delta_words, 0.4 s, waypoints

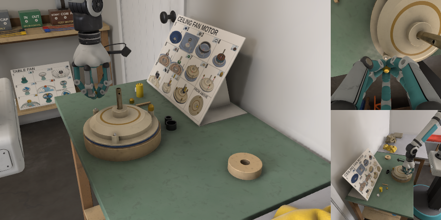R -212 383 857, -2 100 -3, -66 -4 -75, 13, tips 0 -13 146, 14 -4 146, 9 12 146, -8 12 146, -13 -4 146. Base. Camera 511, -1 46 89, 100 1 0

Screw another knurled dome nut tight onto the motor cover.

R down 18 tipaway 0 close 13t500506497i490503495m493493495r506491495l510504494 B500500500
